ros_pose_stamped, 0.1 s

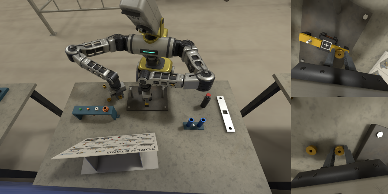R 338 -171 14, 0 0 -100, -66 75 0, 28. L 350 33 76, 0 0 -100, 94 35 0, 28. Base. Camera 781 183 800, -51 -19 -84, -24 97 -7
right_pose: {position: {x: 0.3377, y: -0.1710, z: 0.0145}, orientation: {x: -0.352, y: 0.936, z: 0.000, w: 0.001}}
right_gripper: {position: 0.0284}
left_pose: {position: {x: 0.3503, y: 0.0326, z: 0.0765}, orientation: {x: 0.568, y: 0.823, z: -0.001, w: 0.002}}
left_gripper: {position: 0.0284}
base: {forward: 0.0000, left: 0.0000, turn_left: 0.000}

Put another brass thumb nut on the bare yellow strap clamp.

right_pose: {position: {x: 0.3377, y: -0.1710, z: 0.0146}, orientation: {x: -0.351, y: 0.936, z: 0.000, w: 0.001}}
right_gripper: {position: 0.0000}
left_pose: {position: {x: 0.3501, y: 0.0325, z: 0.0756}, orientation: {x: 0.561, y: 0.828, z: -0.001, w: 0.001}}
left_gripper: {position: 0.0185}
